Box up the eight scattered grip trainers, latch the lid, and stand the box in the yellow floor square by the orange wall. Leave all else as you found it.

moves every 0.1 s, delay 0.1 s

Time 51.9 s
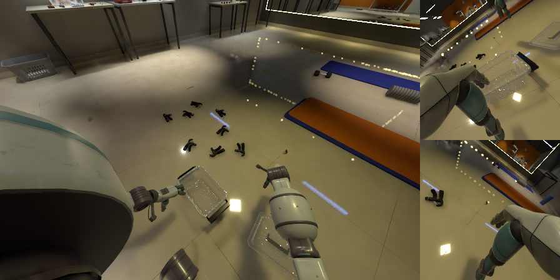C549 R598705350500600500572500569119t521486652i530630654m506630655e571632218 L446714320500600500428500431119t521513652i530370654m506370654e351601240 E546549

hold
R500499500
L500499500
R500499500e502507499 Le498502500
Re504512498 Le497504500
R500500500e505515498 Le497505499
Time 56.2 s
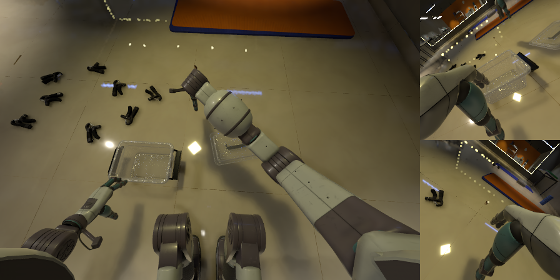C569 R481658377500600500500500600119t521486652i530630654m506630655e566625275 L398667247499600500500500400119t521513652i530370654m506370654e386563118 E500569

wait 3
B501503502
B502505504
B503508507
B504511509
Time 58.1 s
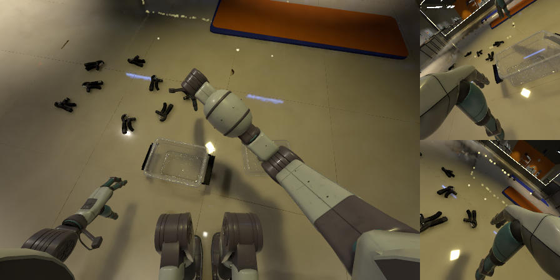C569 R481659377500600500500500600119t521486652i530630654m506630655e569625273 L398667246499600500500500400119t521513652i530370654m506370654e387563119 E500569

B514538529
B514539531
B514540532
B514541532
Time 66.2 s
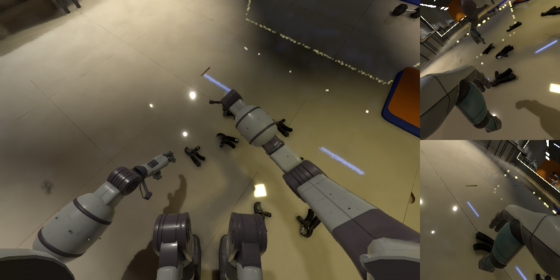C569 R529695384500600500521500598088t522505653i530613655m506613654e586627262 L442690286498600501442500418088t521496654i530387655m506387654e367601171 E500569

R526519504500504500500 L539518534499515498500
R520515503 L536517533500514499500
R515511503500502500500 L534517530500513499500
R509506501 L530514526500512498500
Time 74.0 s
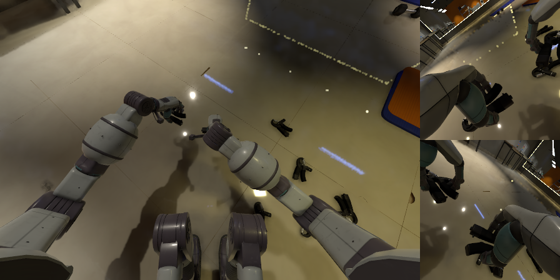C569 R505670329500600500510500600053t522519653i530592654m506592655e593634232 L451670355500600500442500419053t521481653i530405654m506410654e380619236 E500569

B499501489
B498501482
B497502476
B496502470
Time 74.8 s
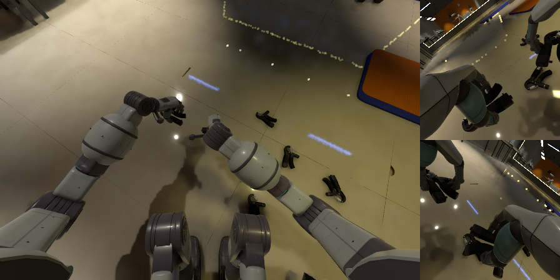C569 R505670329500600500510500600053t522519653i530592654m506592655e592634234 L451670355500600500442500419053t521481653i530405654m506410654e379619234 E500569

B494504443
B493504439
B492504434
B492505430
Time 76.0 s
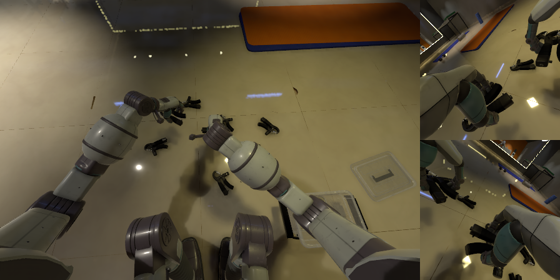C569 R505670329500600500510500600053t522519653i530592654m506592655e591634236 L451670356500600500442500419053t521481653i530405654m506410654e379619233 E500569

B490507411
B490507411
B490507411
B490506411
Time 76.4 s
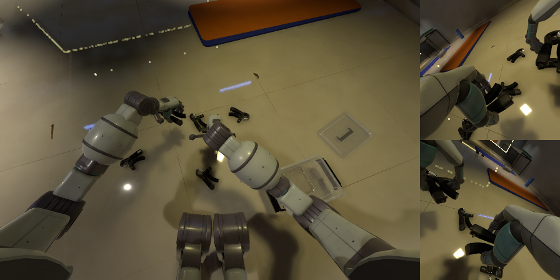C569 R505670329500600500510500600053t522519653i530592654m506592655e591634236 L451670355500600500442500419053t521481653i530405654m506410654e379619233 E500569

B490506412
B490506415
B491506417
B491506419
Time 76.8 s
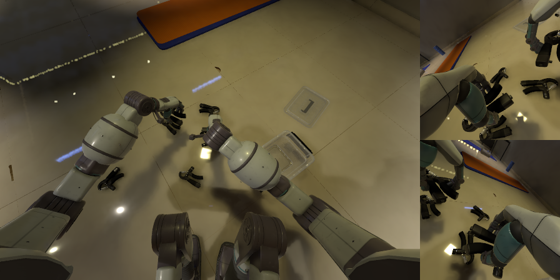C569 R505670329500600500510500600053t522519653i530592654m506592655e591634235 L451670355500600500442500419053t521481653i530405654m506410654e379619233 E500569

B491506422
B491505425
B492505429
B492505432
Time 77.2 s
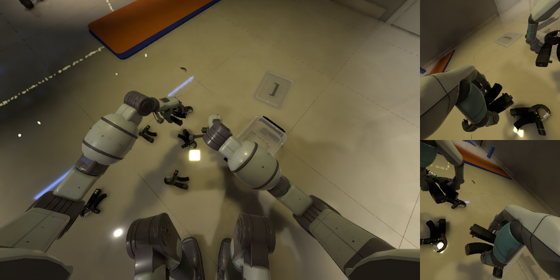C569 R505670329500600500510500600053t522519653i530592654m506592655e591634235 L451670356500600500442500419053t521481653i530405654m506410654e379619233 E500569

B493505437
B493504442
B494503447
B495503452
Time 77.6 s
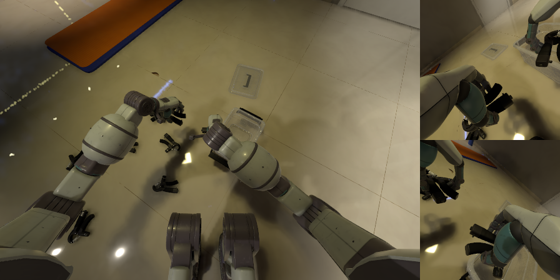C569 R505670329500600500510500600053t522519653i530592654m506592655e592634234 L451670355500600500442500419053t521481653i530405654m506410654e379619234 E500569

B495503457
B495503462
B496502468
B497502474
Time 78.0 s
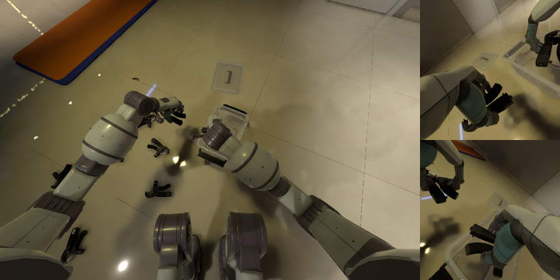C569 R505670329500600500510500600053t522519653i530592654m506592655e592634233 L451670356500600500442500419053t521481653i530405654m506410654e380620235 E500569

B498501481
B499501487
B499500493
hold
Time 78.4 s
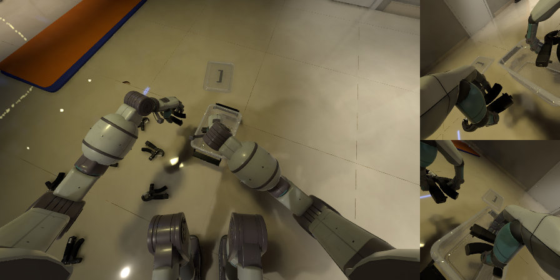C569 R505670329500600500510500600053t522519653i530592654m506592655e592634232 L451670356500600500442500419053t521481653i530405654m506410654e380620236 E500569

hold
hold
hold
hold
R499506502
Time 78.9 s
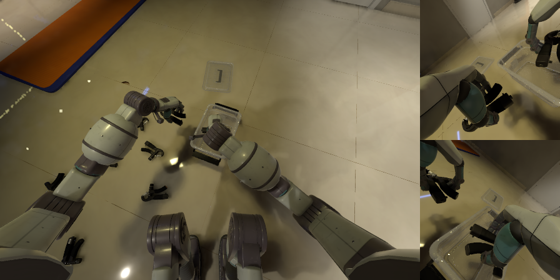C569 R505670329500600500510500600053t522519653i530592654m506592655e593634232 L451670355500600500442500419053t521482653i530405654m506410654e380619236 E500569

R497513505500501500500
R495523507500502500500
R494532507e491503499
R496542505t500526495e494503496
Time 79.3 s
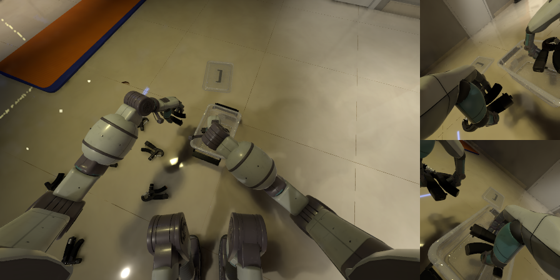C569 R503678331500600500511500599053t522519653i530592654m506592655e590635232 L451670355500600500442500419053t521482653i530405654m506410654e380619236 E500569

R499549502e496502494
R500553500e495503492
R501552500e494503493
R500548500e493503495
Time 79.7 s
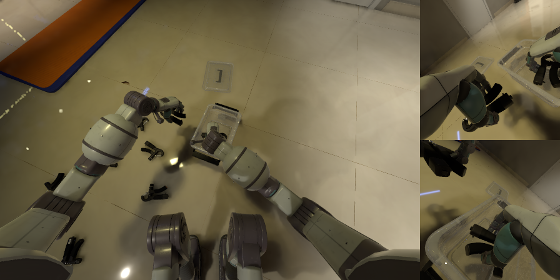C569 R503698332500600500511500599053t522519653i530592654m506592655e588636230 L451670355500600500442500419053t521482653i530405654m506410654e380619236 E500569

R500542500e492502497
R500535500e493502498
R501528500e494502499
R500521500e495502500
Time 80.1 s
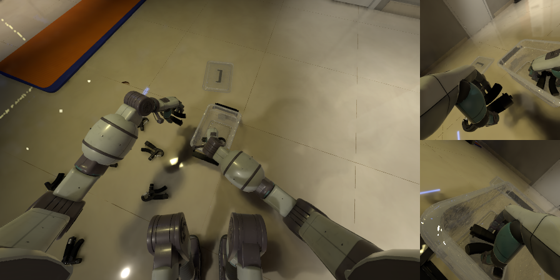C569 R503715332500600500511500599053t522519653i530592654m506592655e584637229 L451670356500600500442500419053t521482653i530405654m506410654e380619236 E500569

R500514500e496501500
R500507500e498500500
hold
hold
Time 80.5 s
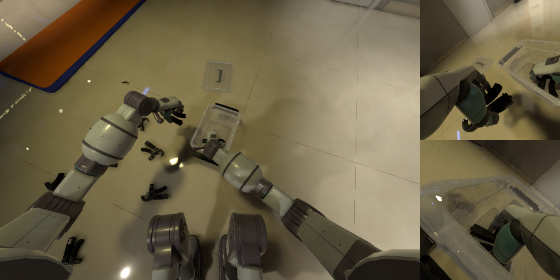C569 R503721332500600500511500599053t522519653i530592654m506592655e583638229 L451670355500600500442500419053t521482653i530405654m506410654e380619236 E500569

hold
R500499501t500513499i500492499m500495499
R500498501t499500500i500499500m500499500
Rt500499500i500501500m500501500
hold
Rt501500500i500501500m500501500
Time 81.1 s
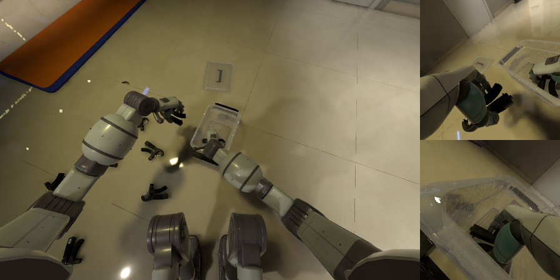C569 R503720332500600500511500599056t521516653i530592654m506593655e583638229 L451670355500600500442500419053t521482653i530405654m506410654e380619236 E500569

R500499500i500501500m500501500 Lt503474495
R500493500t500496500i500505500m500505500
R500486500t500493500i500509500m500510500
R500476499t500491500i500512500m500512500
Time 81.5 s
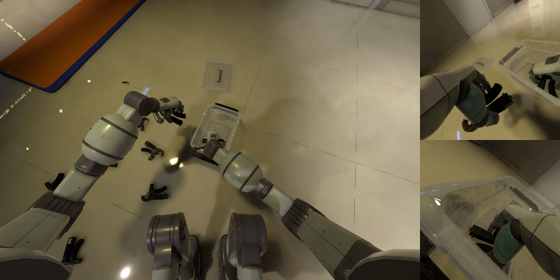C569 R503719332500600500511500599059t522516653i530595654m506595655e583638229 L451670355500600500442500419053t521481653i530405654m506410654e380619236 E500569

R500468499t500490500i500512500m500512500e508498501
R500458500t500491500i500511500m500511500e510497503
R500452500t500495500e510497504 L501499500
R500448500e508497505 L507499500
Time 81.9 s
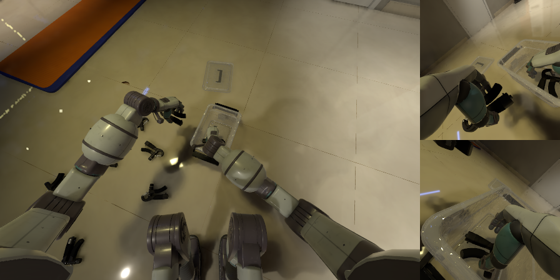C569 R503706332500600501512499599085t522504653i530609655m506610655e586637229 L451670355500600500442500419053t521481653i530405654m506410654e380619236 E500569

R500446499e506497507 L516499499
R501446499e506497508 L527499499
R505448496500501500500e506497506 L536499499
R517458488500506500500e511497495 L546499499
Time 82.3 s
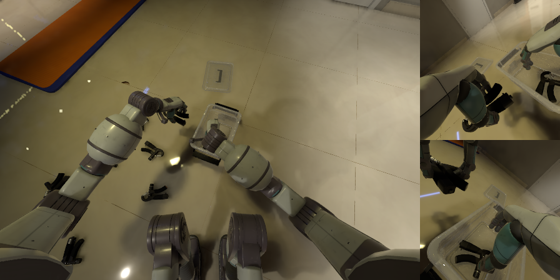C569 R503684332500600501511499599090t522502653i530613655m506613655e590636231 L457670355500600500442500419053t521481653i530405654m506410654e384622237 E500569

R529470478499510500500 L552499498500501501500
R537485471499513499500 L556499498
R542495468499514499500 L557499498
R543501466499514499500e522494460 L558499498
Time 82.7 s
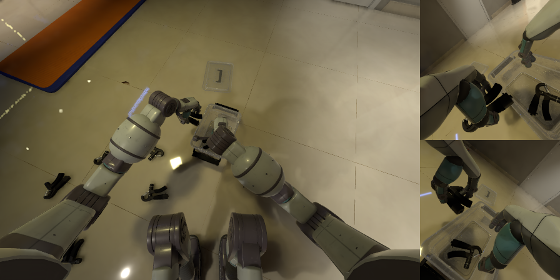C569 R513670324499600501523499597090t522502653i530613655m506613655e595635224 L478670355500600499441499419053t522481653i530405654m506410654e397628242 E500569

R544501466500514499500e524490462 L558499498501501500500
R543501467500514499500e523489463 L558500497
R542501467499513499500e521488463 L556502498
R538501470499512499500e519488466 L550514498
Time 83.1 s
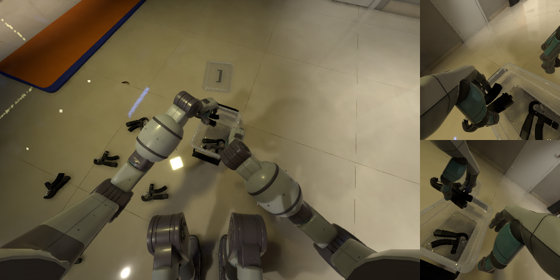C569 R531670310499600501542499591090t522502653i530613655m506613655e605631208 L502670354500600500440500420053t522481653i530405654m506410654e414633247 E500569

R534501474500511499500e516488470 L540529498
R528502478500510499500e513489475 L523544499
R523502482499508499500 L509553499
R517500486499506499500 L501558499e498500498
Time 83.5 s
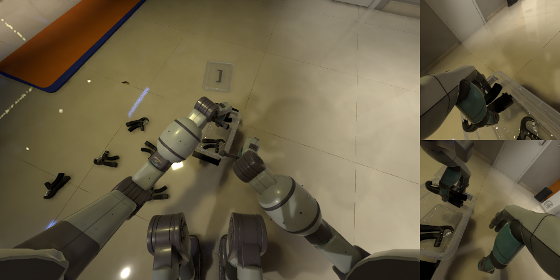C569 R545670299499600501556499583090t522502653i530613655m506613655e612626195 L518681354499600499440499420053t522481653i530405654m506410654e428636248 E500569

R512500490500504500500 L499557499e492497505
R507500495 L496551501e495498505
L498546499t501474495e503501500
L498538500e507502498
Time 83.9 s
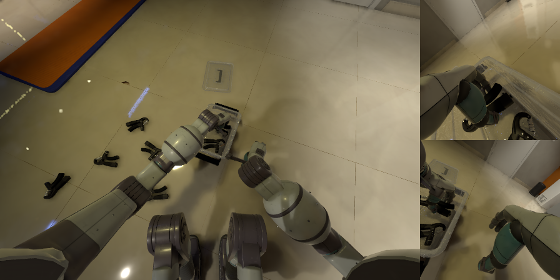C569 R550670295499600501561500579090t522502653i530613655m506613655e615623190 L519704353499600499440499420053t522481653i530405654m506410654e428635249 E500569

L498531500
L498522500
L499515500
L500508500
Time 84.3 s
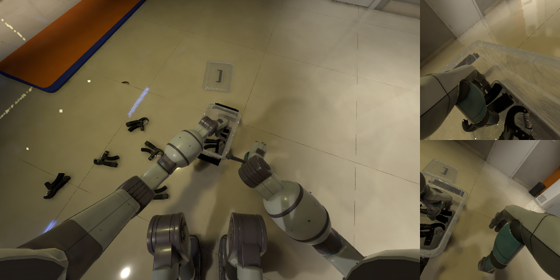C569 R550670295500600501561500579090t522502653i530613655m506613655e615623190 L519718353500600500440499420053t521481653i530405654m506410654e431636249 E500569

hold
hold
hold
Lt501487499i500508499m500505499
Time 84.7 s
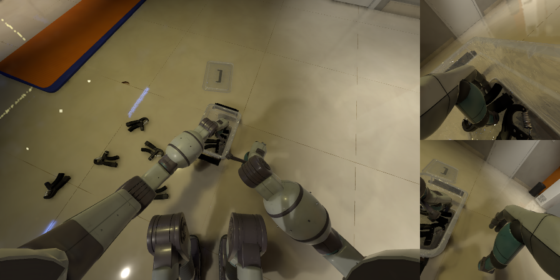C569 R550670295500600501561500579090t522502653i530613655m506613655e615623190 L519720353500600500440500420053t521481653i530405654m506410654e431636249 E500569

L500498500t499500500i500501500m500501500
Lt500501500i500499500m500499500
hold
Lt500499500i500499500m500499500
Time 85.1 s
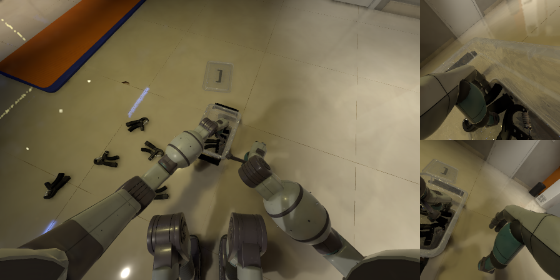C569 R550670295500600501561500579090t522502653i530613655m506613655e615623190 L519719353500600500440500420057t521484653i530404655m506409655e431636249 E500569

L500499500t500500499i500499500m500499500
L500494500t500504500i500495500m500495500
L500487500t500507500i500492500m500488500
L500478500t500508500i500490500m500486499
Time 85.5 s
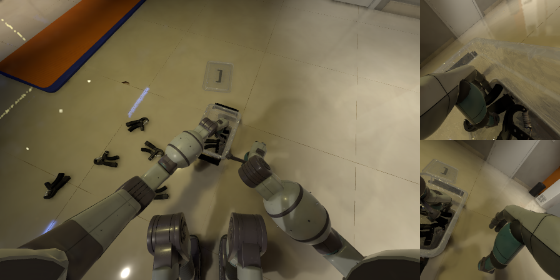C569 R550670295500600501561500579090t522502653i530613655m506613655e615623190 L519718353500600500440500420060t521485653i530402655m506407655e431636249 E500569

L500471500t500509500i500489500m500486500
L500463500t500508500i500490500m500489500
L499457500i500494500
L499452500t500502500i500498500
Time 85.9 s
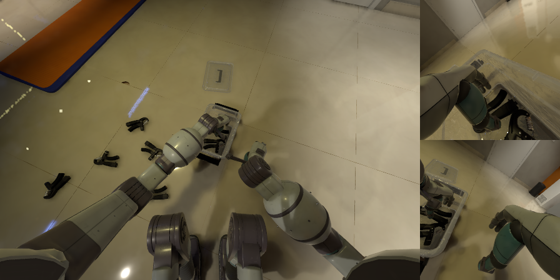C569 R550670295500600501561500579090t522502653i530613655m506613655e615623190 L519707353500600500440500420085t521495653i530389655m506390655e428636248 E500569

L500451500
L501453500499501500500e491495510
L500457501
L500463501
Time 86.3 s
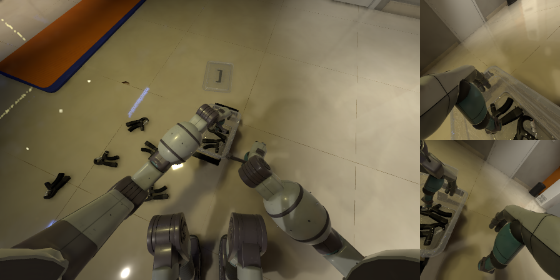C569 R550670295500600501561500579090t522502653i530613655m506613655e615623190 L519687353500600501440500420090t521497653i530387655m506387655e424635249 E500569

L501468500
L500475500
L500480501
L500489500
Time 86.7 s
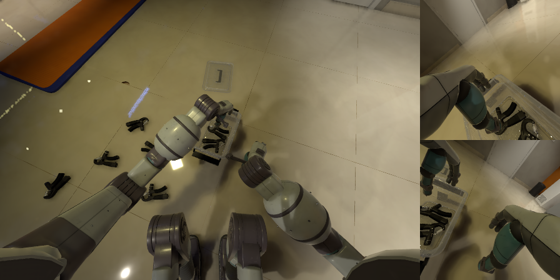C569 R550670295500600501561500579090t522502653i530613655m506613655e615623190 L519673353500600500440500420090t521497653i530387655m506387655e423633252 E500569

hold
L500500500
hold
B500500501
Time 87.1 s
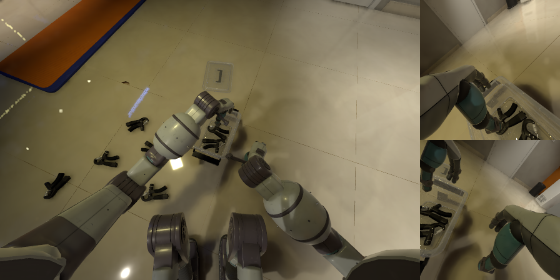C569 R550670295500600501561500579090t522502653i530613655m506613655e615623190 L519670353500600500440500420090t521497653i530387655m506387655e423633253 E500569

B498502507
B493505518
B488509532
B483512546
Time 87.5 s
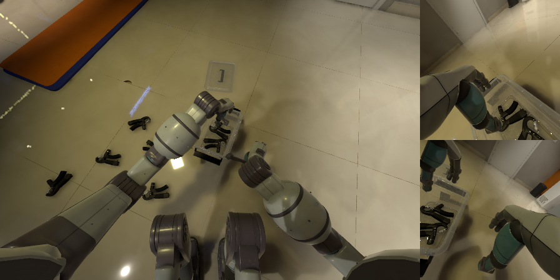C569 R550670295499600501561500579090t522502653i530613655m506613655e615623190 L519670353500600500440499420090t521497653i530387655m506387655e423633253 E500569

B480515557
B476517566
B474518572
B472519577
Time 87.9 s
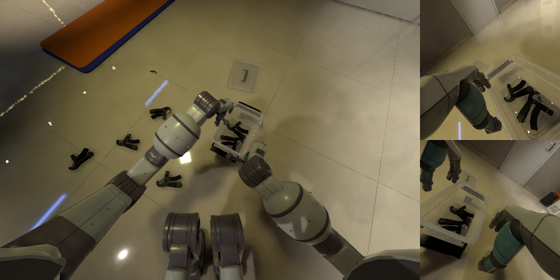C569 R550670295500600501561500579090t522502653i530613655m506613655e615623190 L519670353500600500440500420090t521497653i530387655m506387655e423633253 E500569

B471519578
B471519578
R500500500500500500500 B473518574
B475517569
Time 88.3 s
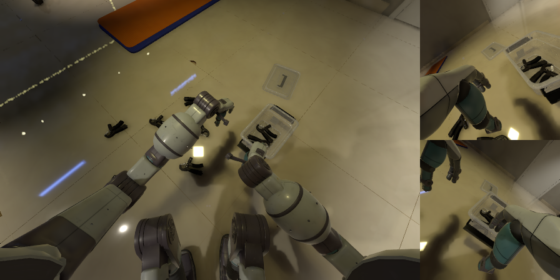C569 R550670295500600501561500579090t522502653i530613655m506613655e615623190 L519670353500600500440500420090t521497653i530387655m506387655e423633253 E500569

B478515560
B482513550
B487510538
B492507525
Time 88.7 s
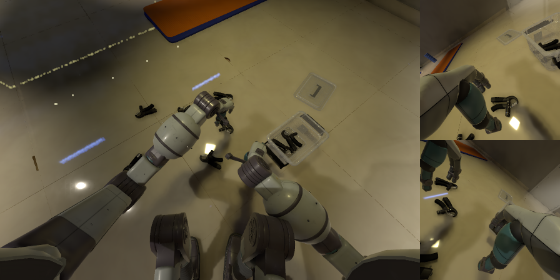C569 R550670295500600501561499579090t522502653i530613655m506613655e615623190 L519670353500600500440500420090t521497653i530387655m506387655e423633253 E500569

B496503511
hold
hold
hold
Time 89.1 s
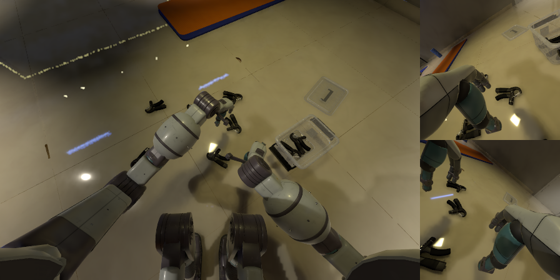C569 R550670295500600501561499579090t522502653i530613655m506613655e615623190 L519670353500600500440500420090t521497653i530387655m506387655e423633253 E500569

hold
R496504500 L494501497500498500500
R490509500 L487503494500495500500
R484515501 L478506490500492500500
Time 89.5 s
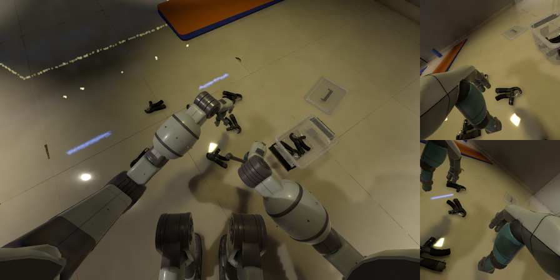C569 R550671295500600501561500579090t522502653i530613655m506613655e614624190 L518670353500600500440500420090t521497653i530387655m506387655e422633253 E500569

R478520501 L471509487500489500500
R473527501e476513504 L463510484500486500500
R468531502e472515505 L458512480500484500500
R465533502500501500500e472515508 L453513479500482501500
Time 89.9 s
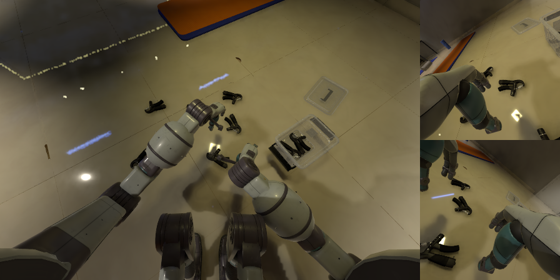C569 R541679295500600500561500579090t522502653i530613655m506613655e606628191 L507673348501600500453500412090t521497653i530387655m506387655e417635241 E500569

R464534501e476513515 L453513478500482501500
R466532501e488509524 L453513478500482501500
R470529501e490507523 L452513478500482501500
R475524501e487507515 L452513478500482501500
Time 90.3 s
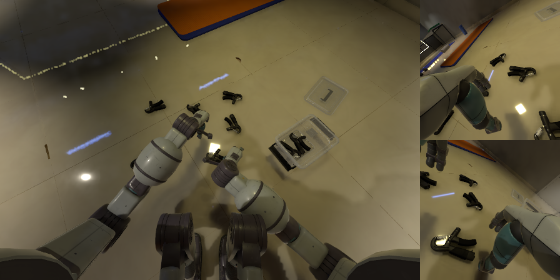C569 R527693296500600500562500579090t522502653i530613655m506613655e597634197 L487678339501600500477500403090t521497653i530387655m506387655e411637222 E500569

R478520501500500501500e488506513 L452513479500482501500
R483516501e491504511 L452513479500482501500
R488512501e492503507 L452514478500482501500
R492507500 L452513478500481501500
